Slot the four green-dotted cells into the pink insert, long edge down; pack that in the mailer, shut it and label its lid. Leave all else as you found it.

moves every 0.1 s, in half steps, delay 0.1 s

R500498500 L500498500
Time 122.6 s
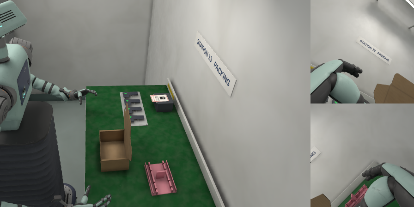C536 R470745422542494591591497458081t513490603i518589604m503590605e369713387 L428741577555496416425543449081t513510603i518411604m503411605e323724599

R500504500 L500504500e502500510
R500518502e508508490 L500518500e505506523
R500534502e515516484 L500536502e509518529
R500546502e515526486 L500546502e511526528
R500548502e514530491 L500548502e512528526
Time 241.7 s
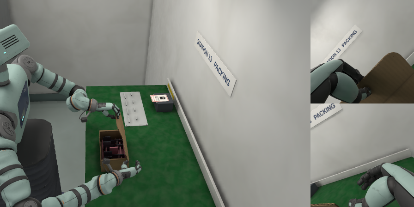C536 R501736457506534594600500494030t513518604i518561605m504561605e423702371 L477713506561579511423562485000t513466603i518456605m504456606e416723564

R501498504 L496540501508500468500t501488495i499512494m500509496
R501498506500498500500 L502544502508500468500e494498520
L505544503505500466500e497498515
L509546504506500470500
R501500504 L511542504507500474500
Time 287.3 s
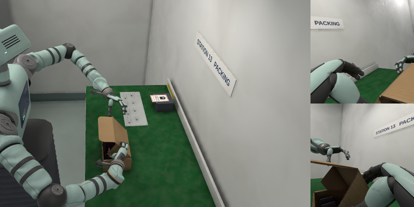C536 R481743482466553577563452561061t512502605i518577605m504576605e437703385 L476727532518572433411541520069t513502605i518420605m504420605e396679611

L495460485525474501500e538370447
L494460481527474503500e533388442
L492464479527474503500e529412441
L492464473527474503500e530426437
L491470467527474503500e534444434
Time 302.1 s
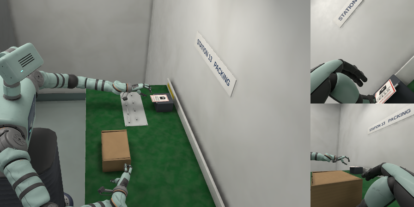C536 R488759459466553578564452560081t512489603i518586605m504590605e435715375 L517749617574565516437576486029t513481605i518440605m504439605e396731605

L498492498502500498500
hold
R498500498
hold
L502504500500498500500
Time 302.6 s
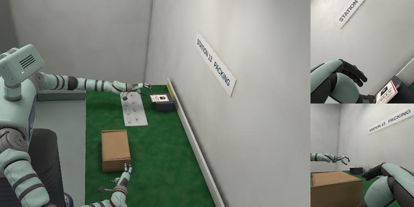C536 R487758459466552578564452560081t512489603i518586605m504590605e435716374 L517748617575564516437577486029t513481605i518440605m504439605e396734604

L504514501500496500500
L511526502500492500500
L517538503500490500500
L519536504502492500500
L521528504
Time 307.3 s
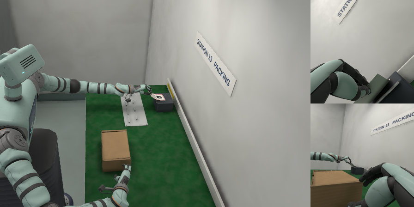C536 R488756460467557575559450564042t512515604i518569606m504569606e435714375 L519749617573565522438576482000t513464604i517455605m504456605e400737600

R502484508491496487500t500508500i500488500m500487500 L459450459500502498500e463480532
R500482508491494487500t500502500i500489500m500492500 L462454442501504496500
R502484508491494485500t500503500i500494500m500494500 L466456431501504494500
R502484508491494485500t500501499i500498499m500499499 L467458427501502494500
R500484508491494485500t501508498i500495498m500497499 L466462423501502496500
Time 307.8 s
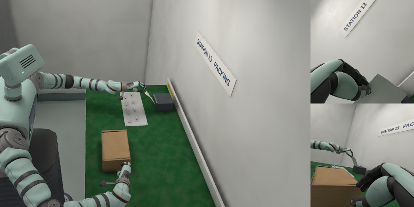C536 R489753462471567568549449571019t512524605i518555606m504555606e437710375 L509737603575562521440578483000t513464604i517455605m504456605e390734607

R500482508491494485500t500499500i500498500m500499500 L466470419501504496500e495516493
R500482508491494485500t501504499i500495499m500497499 L465480415501504494500e499524486
R500482508491494487500t501509497i500493498m500496498 L466488411501504494500t500489496m500505498e504534477
R502484508491494487500t500499501i500501500m499500500 L468492409501502496500e506538468
R502484508491494485500m500501501 L468496409501502496500e509540464
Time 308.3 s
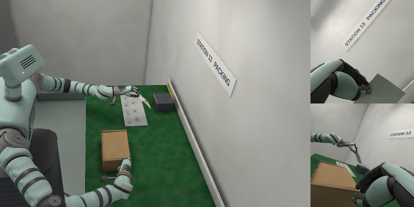C536 R490750464477576561538450578006t513531602i518548604m504552604e439705376 L500731580579559519443581486000t513464604i517455605m503456605e388740604

R500482508493494485500t499493502 L466496409501504494500e510540459
R498484509491494485500 L466496409501504494500e512540457
R500484510491496485500 L466494411501502496500e515538452
R502484510491496485500 L466496409501502496500e516536448
R500482508491494485500 L468496409501504496500
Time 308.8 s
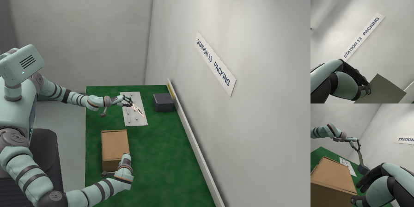C536 R491746466485583553527452583016t512525604i518553605m504553605e441701377 L491731554581555518446583488000t513464604i517455605m503456605e391751593

R500482508491494485500 L468496409501504496500
R500484508491494487500 L466496413501504496500
R498484509491494487500 L469498416501502496500e513524442
R498484511491494485500 L470500422e514520446
R500484510491494485500 L471500428500502498500
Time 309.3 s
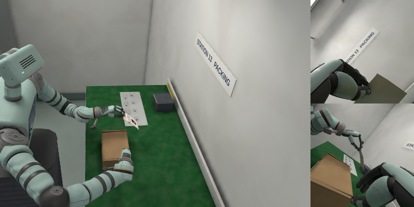C536 R491743468494589545516456588016t512525604i518553605m504553605e442696378 L483730530584551517450586490000t513464604i517455605m503456605e394760576

R500484508491496487500 L475502434
R500486508494496489500 L478504439
R497490507495496493500 L479504443
R497492505495498495500 L479504443e504506458
R499492504497498495500 L480504451e503504465
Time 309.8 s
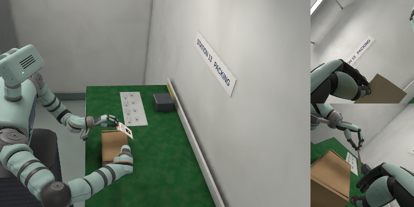C536 R492740469501592539508461592016t512525604i518553605m504553605e443692380 L477732512584551517450586490000t513464604i517455605m503456605e395765561

R499492504 L484504462e501504473
R497494505497498496500 L489502476e500504482
hold
hold
L496496503
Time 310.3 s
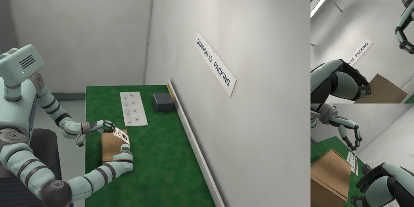C536 R492739470503593537506463593016t512525604i518553605m504553605e444691380 L474733504584551517450586490000t513464604i517455605m503456605e396766554

hold
R497498507 L496500501502500500500
R497500517 L490508500506500499500
R498504531 L485516499508500500500
R498510551 L484522499509500502500
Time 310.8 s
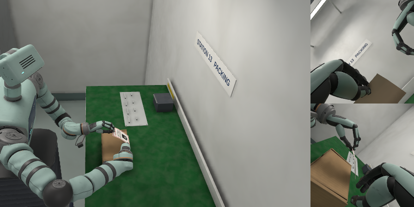C536 R492740472503593537506463593016t512525604i518553605m504553605e445691381 L473734504585550518450586493000t513464604i517455605m503456605e395766555

R497514568500502500500 L484524499507500503500t499490496i500509496m501504498
R497516576 L485524499
R495516578 L485524499
R497516576502500500500 L484524499
R494516571 L484526499500500502500
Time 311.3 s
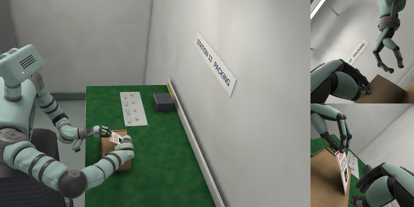C536 R492745491503593537507463592016t512525604i518553605m504553605e453693393 L469742503584551520449586496000t513464604i518456604m504455605e391768556

R492514561500502500500 L485528499500500508500e488504502
R490514553 L487526498496500513500
R491512549 L491524498495500517500
R490512541 L494520499498500519500
R490508531 L496512501499500515500
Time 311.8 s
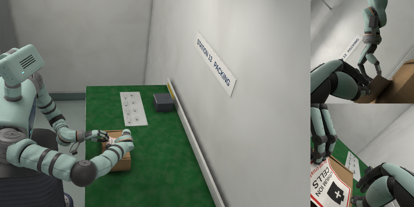C536 R490750507502593538507462592016t512525604i518553605m504553605e459695406 L466750503578560519440580494000t513464604i518456604m504455605e386770555

R494508520 L498506500498500509500
R496510509
R496512503
R498510500
R498506500
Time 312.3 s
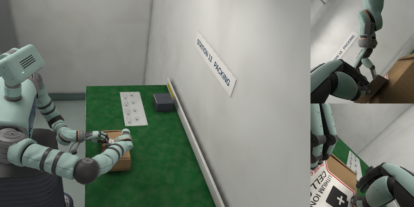C536 R490754510503593538507462592016t512525604i518553605m504553605e460697410 L466752503574564518435576494000t513464604i518456604m504455605e385770554

R496502501
R490500500 Lt501489496
R481500498
R477500496
R475498497t501498501
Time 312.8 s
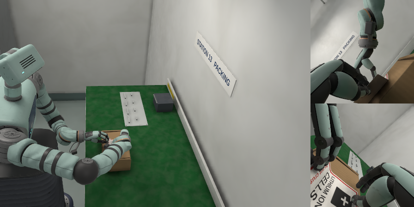C536 R488754510503593538508462592014t512527604i518553605m504553605e460697410 L466752503574564518436576494000t513464604i518456604m504455605e385770554

R479498496
Rt501497501
Rt502497501
R496498501t502496501
hold
R496500501t501496501 Lt500494498i499505498m500502499
R496502501500498500500t501495501 Lt500499500i500501500m500501500
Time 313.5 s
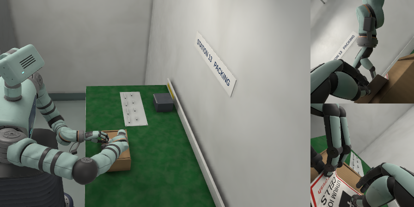C536 R485754509503593538507462592014t513526604i518553605m504553605e460695408 L466752503574564518436576494000t513464604i518456604m504455605e385770554

R496504501 Lt500501500i500499500m500499500
R496504501 Lt500502500i500498500m500498500
Rt501494501 Lt500502500i500497500m500497500
Lt500503500i500497500m500497500
L494498501t500509500i500492501m500493500
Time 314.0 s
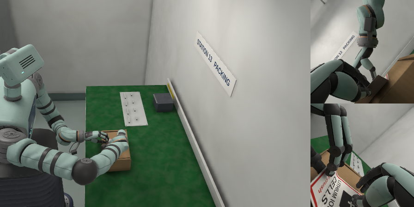C536 R484754509503593538507462592014t512527604i518553605m504553605e460695408 L466752502574564518436576494001t513467605i518454605m504453606e385770554

Rt501493501 L485498499t500510499i500494500
Rt501492502 L471492500t500509499
Rt500492502 L454484503500502500500t500506499i499498500
R494502501 L453478521498504500500e479502527
R490504500t494492502 L471470551498508500500t499502499e487494556
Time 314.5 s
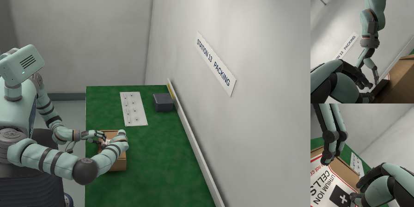C536 R484754509502593538507462592014t518527604i518553605m504553605e460695408 L460751503574565517435576494019t514478604i518447605m504447606e381771554

R485504499t493491501 L488466574498510500500t497500499e490486575
R479504498t493490501 L500466582496510501500t498497500e492480585
R473504495t495489501 L508466580496510499500t499496501e495472587
R466502492 L515468577498510498500e497464588
R462504491t501489502 L523470573498510498500e499456586
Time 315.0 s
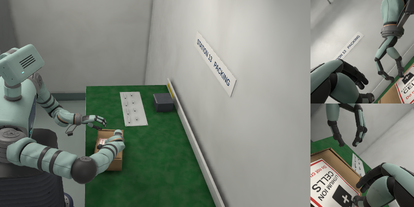C536 R479754508503593538507462592014t508527603i518553605m504553605e459693407 L459743523576565508435576498017t512477604i517446605m504447606e378767575

R458504492t503489502 L530470571498510498500e502448583
R458504494t505489502 L536472570498508500500e501440579
R462504493t506490502 L538474570498508500500e501436575
R465504497t508490503 L538474568498508498500e496434570
R468506504t508490502 L537474564498508498500
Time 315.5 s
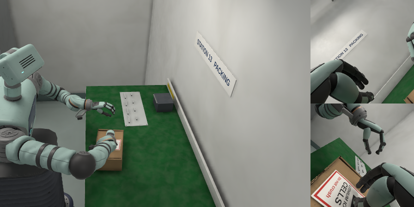C536 R470754507503593538507462592016t507525604i518553605m504553605e458686407 L469736542576565499435576503016t512475605i517446605m504447606e378752598

R474506513t509491502 L531476553498508498500
R484508524 L520484537
R498508529t509493502 L511490522500502500500
R515510524t507495501
R531510520t505497501
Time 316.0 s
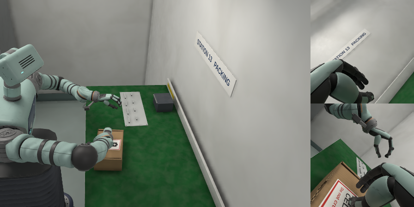C536 R467754511503593537506463593020t516520605i518553605m504553605e460682413 L475731553576565495436576505016t512475605i517446605m504447606e376739609

R544510518
R555510518t498501500 L502500502
R560512517t491505501
R562512514t486509501
R558512513t480513501
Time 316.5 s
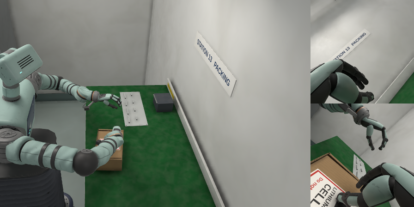C536 R479753514501593536507464593029t536511604i518553605m504553605e461690414 L474731553576564495436576505016t512475605i517446605m504447606e376739609

R548512505t477517500
R532510486t482509499e495540483
R518504466t486503499e492530469
R511498453t486499499e488520462
R501496455t495497500
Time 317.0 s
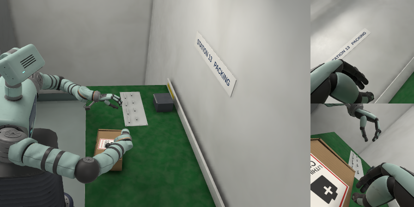C536 R489755511502593537507463593011t512530603i518553605m504553605e460698411 L475732554576565495435576505016t512475605i517446605m504447606e376739609

R489496465t502496501
R475498474t506496501
R462496483
R449498488t504497501
R443498489
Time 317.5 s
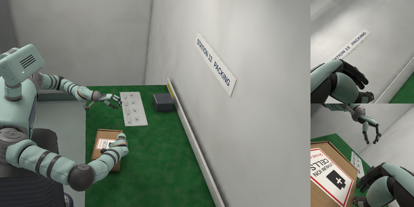C536 R484755503503593538507462592014t508526604i518553605m504553605e457697402 L475732553576565495436576505016t512475605i517446605m504447606e376739609

R441498491t506498501
R445500492t507499501
R451500491t508499501
R460500494t508499501
R471500496t509499501
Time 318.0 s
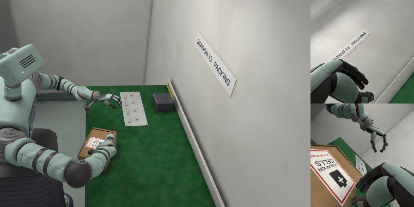C536 R471755500503592538507462592015t510525604i518553605m504553605e456688400 L475732553576565495436576505016t512475605i517446605m504447606e376739609

R481500498
R489496498t509498500
R495486495t507498500
R499482494
R499486496t501500500 L498496498
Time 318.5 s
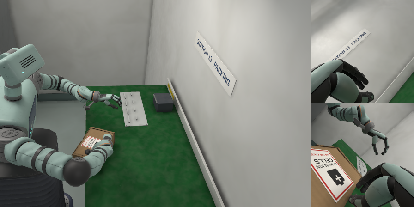C536 R468753499502593538507462592017t518524605i518553605m504553605e455685399 L475732553576565495436576505016t512475605i517446605m504447606e376739609

Rt496501500
Rt495501500
Rt495501500
hold
hold
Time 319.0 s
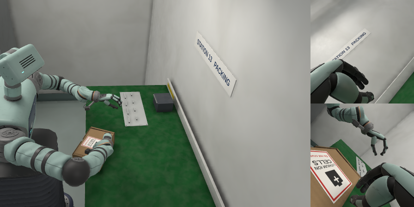C536 R468753499502593538507462592016t513525605i518553605m504553605e455685398 L475732553576565495436576505016t512475605i517446605m504447606e376739609

R500498498 L498498498
R499498496
hold
hold
hold
R498484500t500495500i500505500m500505500 Lt500505500i500495500m500495500
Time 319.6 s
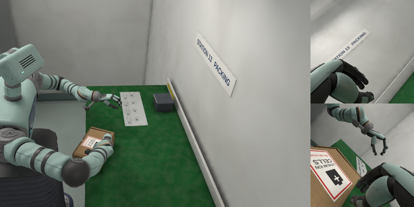C536 R468753498502593538507462592016t513525605i518553605m504553605e455685398 L475732553576565495436576505016t512475605i517446605m504447606e376739609

R498470498t500490500i500511500m500511500 Lt500510500i500490500m500489500
R501452485t500484500i500516500m500516500 Lt500515500i500485500m500487500
R508440470t500482500i500518500m500518500 Lt500518500i500482500m500485500
R519446443t500481500i500519500m500518500 Lt500519500i500481500m500483500
R526460417t500481499i500519500m500519500e455526425 Lt501517500i500481500m500480500
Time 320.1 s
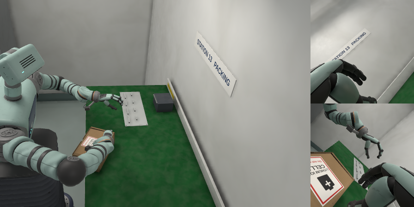C536 R469743495503593538507462592044t512511605i518568605m504568605e452680394 L475732553576565495436576505042t512488605i517433605m504434606e376739609

R530468404t500484499m500516500e449530427 Lt501516498i500485499m500481499
R532470406t500489498e449520437 Lt501511498
R530470413i500503499
R524476426498500500500 Lt500503499i500499500
R518482447
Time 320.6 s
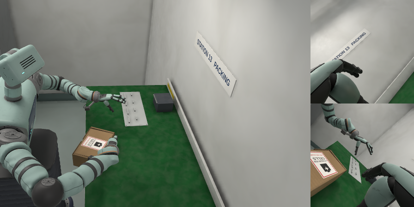C536 R478734471502593538507462592081t512490603i518587605m504589606e438684375 L475732553576565495436576505081t513509603i518412604m504411605e376739609

R510488467
R503494485
hold
hold
hold
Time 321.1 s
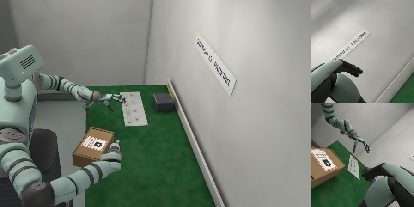C536 R481732463502593537507463593081t512489603i518587605m504589605e434683372 L475732553576565495436576505081t513510603i518412605m504410605e376739609

hold
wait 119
Rt500508502i500497501m500497500 L493498497502504500500
Rt500514502i500491501m500491500 L488500492504510499500
Rt500516501i500489500m500489500 L479502488508518500500
Rt500512500i500491500m500489500 L472504483513524502500
